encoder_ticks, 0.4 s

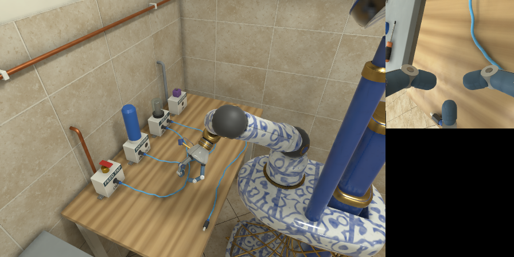R joints -58 53 -67 141 110 91 29, 424 172 113, 30 71 -64, -24 -59 -77, 34, tips 0 -25 133, 21 12 133, -22 12 133. Torso joints 531. Camera 81 756 907, 35 -70 -63, -91 -42 -3
1392,2651,1285,3654,3303,3080,2381,34,0,-25,133,21,12,133,-22,12,133,531

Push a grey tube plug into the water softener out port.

1284,2637,1242,3666,3176,3076,2318,33,0,-25,132,21,12,133,-22,12,133,531
